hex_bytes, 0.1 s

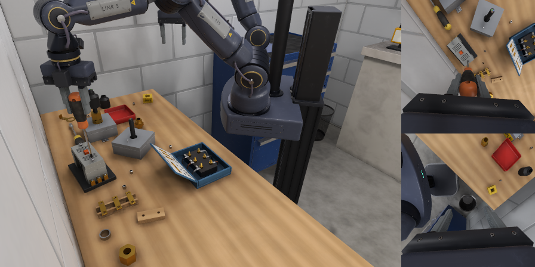R -113 282 1180, 0 100 0, -99 0 15, 76. L -314 321 631, 0 100 0, 100 0 -8, 33. Base. Camera 1425, 0 53 85, 100 0 0

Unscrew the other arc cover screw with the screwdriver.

8008008008008008004FE7F97FB802801800AB6FF8800800800
